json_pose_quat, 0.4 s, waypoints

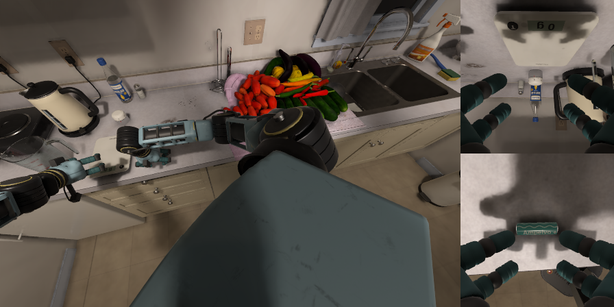R 536 -185 24, 14 -16 -98, -76 -66 0, 40, tips 19 -28 113, 19 28 113, -19 28 113, -19 -28 113. L 663 -32 135, 54 -54 -64, 71 71 0, 60, tips 19 38 120, 19 -38 120, -19 -37 120, -19 38 120. Camera 91 -61 617, 27 -46 -84, -86 -51 0
{"right": {"position": [0.536, -0.185, 0.024], "rotation": [0.045, 0.904, -0.413, 0.099], "gripper": 0.040, "thumb": [0.019, -0.028, 0.113], "index": [0.019, 0.028, 0.113], "middle": [-0.019, 0.028, 0.113], "ring": [-0.019, -0.028, 0.113]}, "left": {"position": [0.663, -0.032, 0.135], "rotation": [0.390, 0.347, 0.838, -0.161], "gripper": 0.060, "thumb": [0.019, 0.038, 0.120], "index": [0.019, -0.038, 0.120], "middle": [-0.019, -0.037, 0.120], "ring": [-0.019, 0.038, 0.120]}}

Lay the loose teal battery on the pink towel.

{"right": {"position": [0.536, -0.186, 0.000], "rotation": [0.042, 0.907, -0.407, 0.096], "thumb": [0.019, -0.028, 0.112], "index": [0.019, 0.029, 0.113], "middle": [-0.019, 0.029, 0.112], "ring": [-0.019, -0.028, 0.112]}, "left": {"thumb": [0.019, 0.038, 0.119], "ring": [-0.019, 0.037, 0.120]}}
